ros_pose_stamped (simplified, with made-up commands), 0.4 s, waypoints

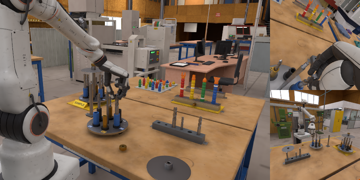R 560 -87 205, 3 -3 -100, 71 -71 4, 9, tips 21 51 176, 34 81 178, 9 80 178, -14 61 80, -31 60 73. Base. Camera -402 -498 539, 91 30 -28, 32 -95 3
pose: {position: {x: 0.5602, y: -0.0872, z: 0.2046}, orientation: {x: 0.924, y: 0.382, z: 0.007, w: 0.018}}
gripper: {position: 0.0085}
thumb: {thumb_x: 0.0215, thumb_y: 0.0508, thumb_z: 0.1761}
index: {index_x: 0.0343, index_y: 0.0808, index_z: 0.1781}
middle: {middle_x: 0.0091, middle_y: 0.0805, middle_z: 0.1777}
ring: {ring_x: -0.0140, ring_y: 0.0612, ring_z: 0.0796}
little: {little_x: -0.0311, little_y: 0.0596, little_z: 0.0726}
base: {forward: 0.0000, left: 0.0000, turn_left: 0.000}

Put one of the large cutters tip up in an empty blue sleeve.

pose: {position: {x: 0.5605, y: -0.0869, z: 0.1978}, orientation: {x: 0.924, y: 0.382, z: 0.007, w: 0.018}}
gripper: {position: 0.0000}
thumb: {thumb_x: 0.0243, thumb_y: 0.0718, thumb_z: 0.1690}
index: {index_x: 0.0314, index_y: 0.0688, index_z: 0.1737}
middle: {middle_x: 0.0084, middle_y: 0.0694, middle_z: 0.1725}
ring: {ring_x: -0.0142, ring_y: 0.0616, ring_z: 0.0794}
little: {little_x: -0.0302, little_y: 0.0589, little_z: 0.0730}
base: {forward: -0.0001, left: 0.0000, turn_left: 0.000}
